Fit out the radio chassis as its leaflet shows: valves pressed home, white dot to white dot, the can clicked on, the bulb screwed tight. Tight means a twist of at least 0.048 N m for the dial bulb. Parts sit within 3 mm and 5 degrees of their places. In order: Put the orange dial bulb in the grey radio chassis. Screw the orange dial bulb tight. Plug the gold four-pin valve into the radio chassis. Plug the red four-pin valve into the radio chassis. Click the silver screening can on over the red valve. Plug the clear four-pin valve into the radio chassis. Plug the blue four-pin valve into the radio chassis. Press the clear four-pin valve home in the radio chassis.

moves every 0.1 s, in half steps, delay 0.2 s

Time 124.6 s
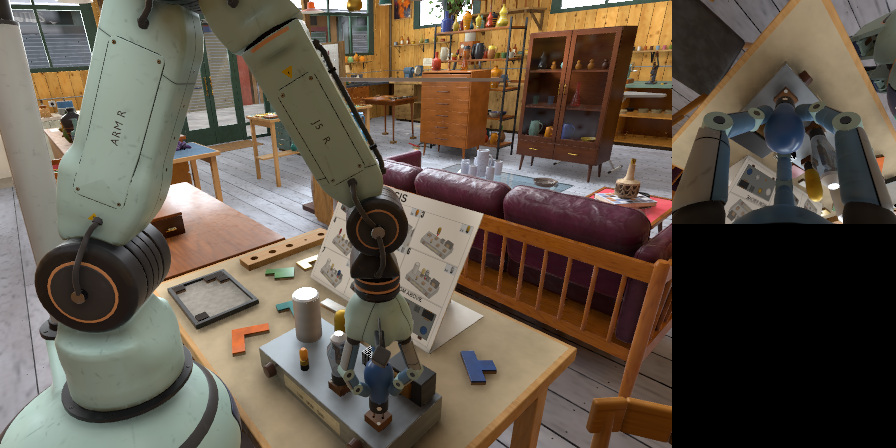C523 R510607367502600497416503554031t500478645i520511645m478513646e461472372

R497498500506500500500
R497498497508502499500
R498498496507502498500
R498502499503500500500i473491485
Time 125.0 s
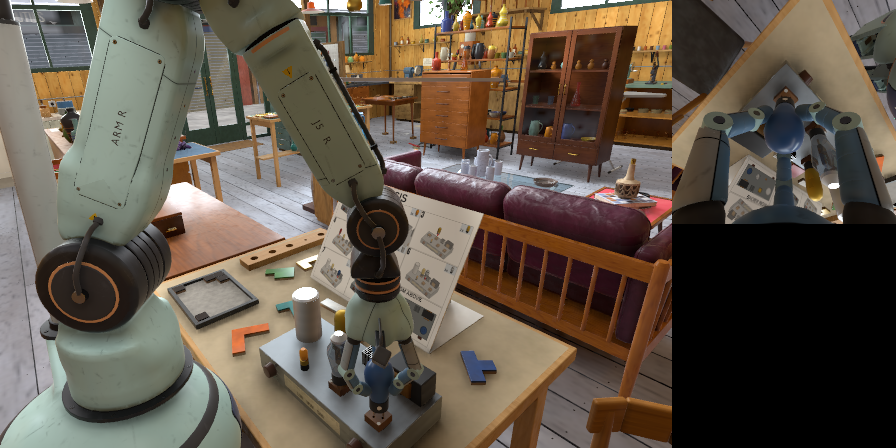C523 R510607368501600499416502554031t500478645i520511645m478513646e461472371

R499506502t499519491i473491486
R502508501
R500510500
R500512500
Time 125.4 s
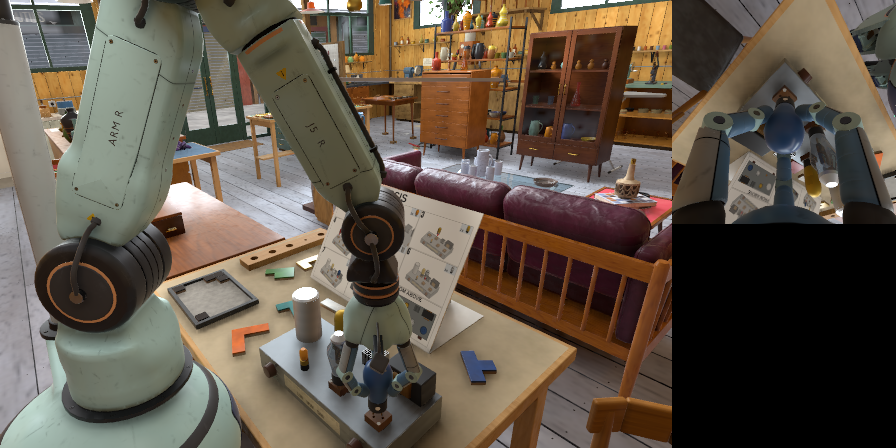C523 R510608367502600502416501554031t500478645i520511645m478513646e461472371

hold
hold
hold
R500510500
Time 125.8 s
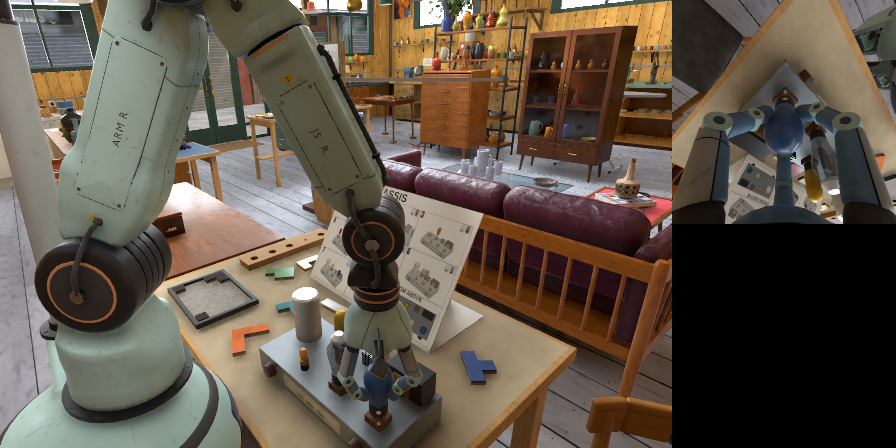C523 R510609367502600501416501554031t500478645i520511645m478513646e463473371

R500520500
R500524500
R499526502t499518492i474492487m531482480
R499520502
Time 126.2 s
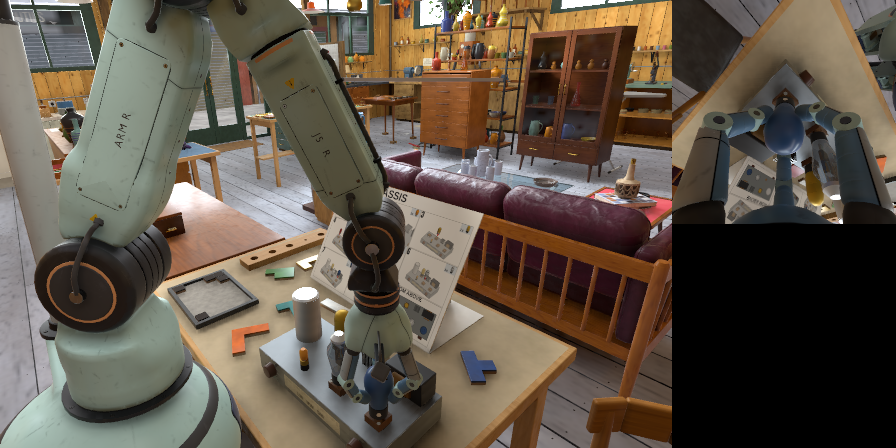C523 R510611367502600501416501554031t500478645i520511645m478513645e464474371

Rt499518492m532482479
R502498501t499517492i475492488m530483480
R502486501
R502486501
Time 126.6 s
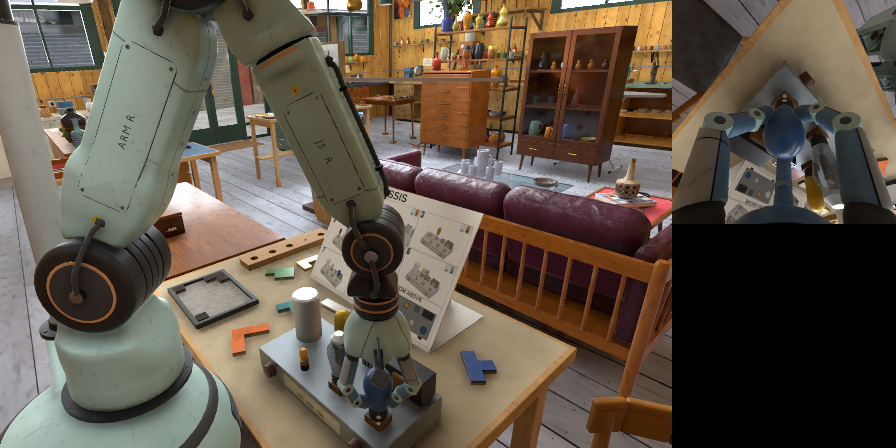C523 R510613367502600502416501554030t500478645i519511644m479512645e466474371

hold
hold
hold
Rt499514494i481493491m525487486
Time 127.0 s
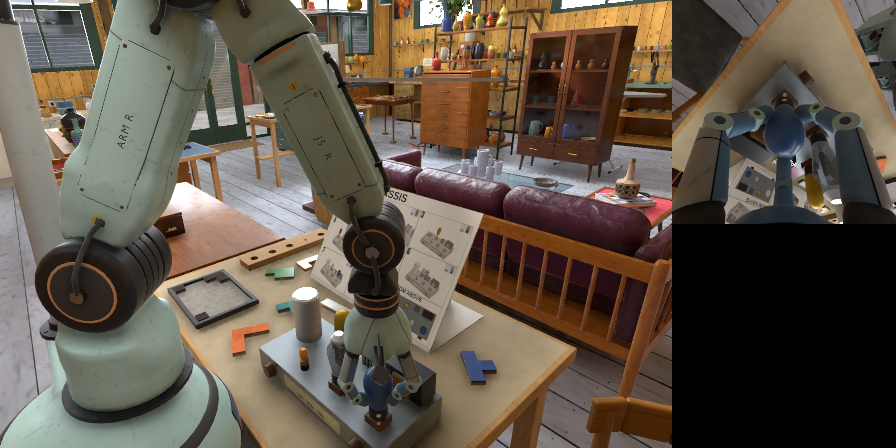C523 R510612367502600501416501554030t500478645i520511645m479512645e465474371

R500494500t500505498i493498497m509495496
Rt500499500i501500500m499500500
Rt500497500i502502500m498501500
Rt500495500i504502500m496502500
Rt500481500i515510500m485509500
Rt500477501i521513501m480512500
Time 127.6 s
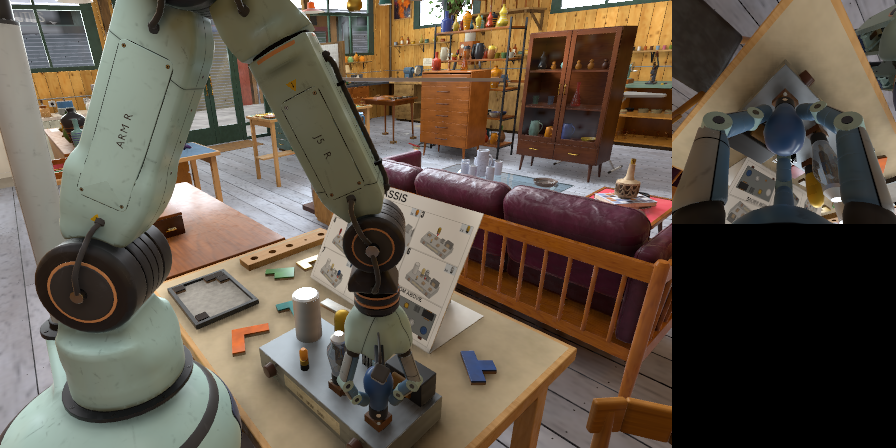C523 R510611367502600501416501554035t500476645i522512645m476513646e464474371

Rt500483501i516510501m486509501
Ri508504500m493504500
Ri502501500m499501500
Rt500499500
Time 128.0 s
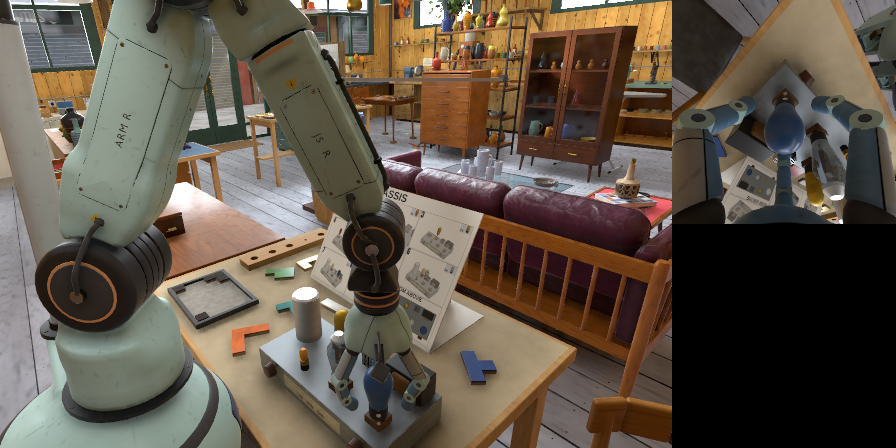C523 R510611367502600502416501554076t500454646i540523646m460523646e464474371

R500504500
hold
R500492500
R500474500
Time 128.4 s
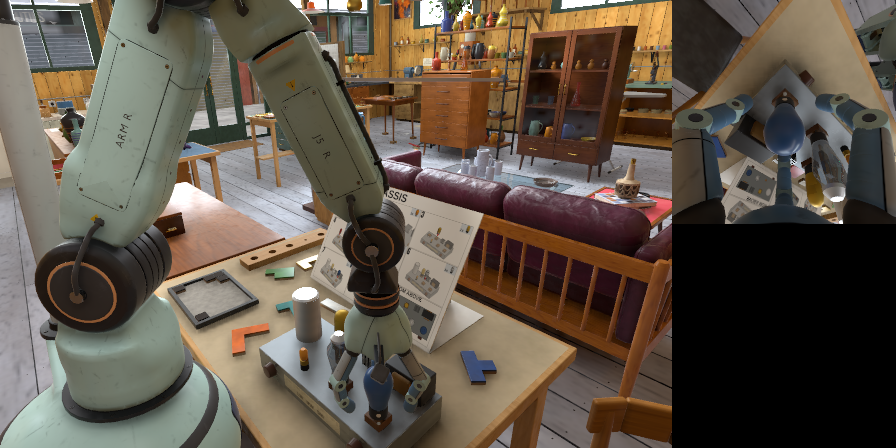C523 R510611367502600502416501554080t500452647i542524646m459524646e464474371

R497456500
R492444501
R476436501
R460432500499500502500
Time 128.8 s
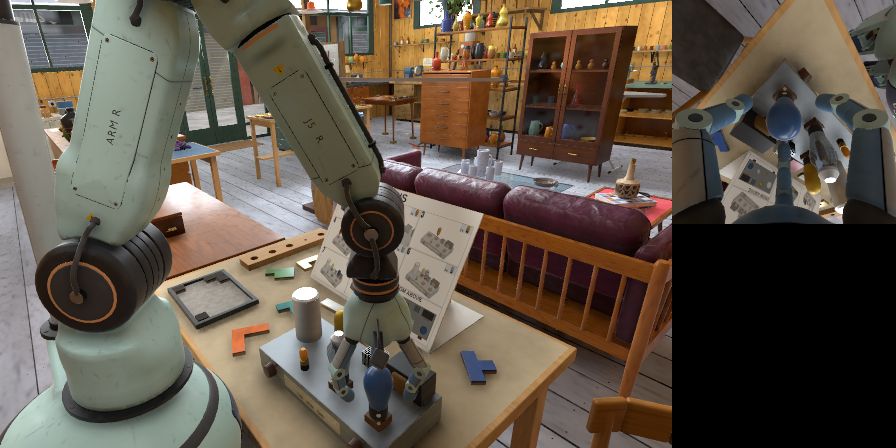C523 R510604367502600502416501554080t500452647i542524646m459524646e460471371

R449430501497500503500
R445434500
R455450501499500504500
R472468499
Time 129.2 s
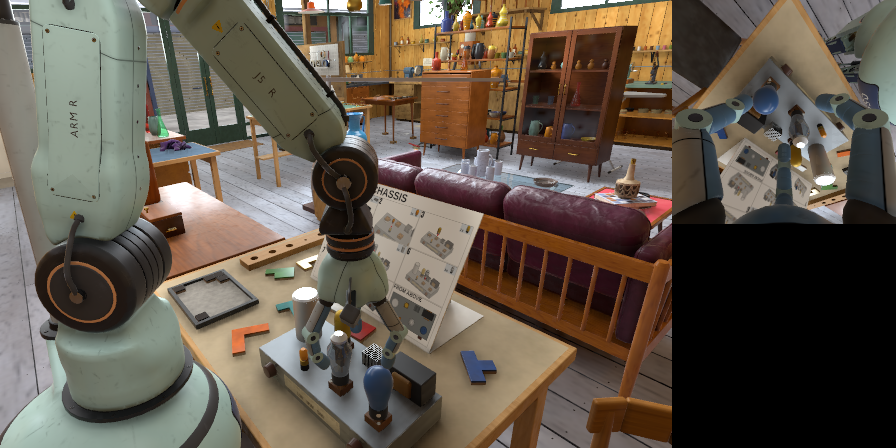C523 R501589367502600500416501554080t500452647i542524646m459524646e441466371

R487486500
hold
hold
hold
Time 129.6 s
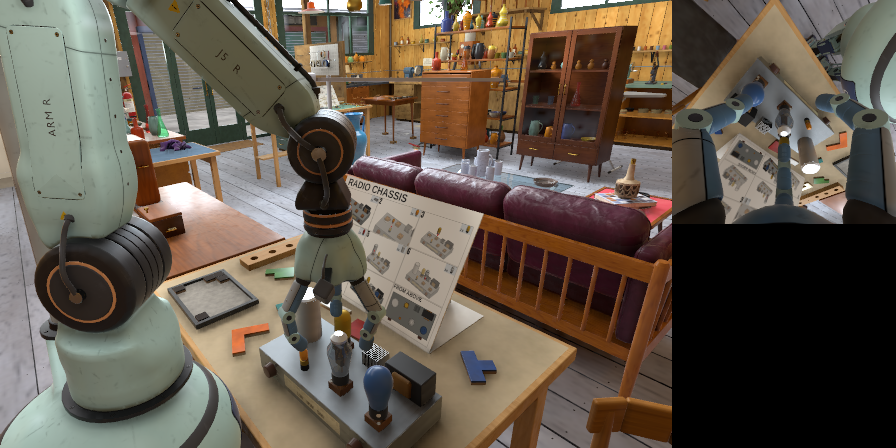C523 R495583367500600500416500554080t500452647i542524646m459524646e429464372

R504502501t500512500i490494500m510494500
R508506499
R510508501t500512500i490494500m510494500
R510508501t500512500i490494500m510494500
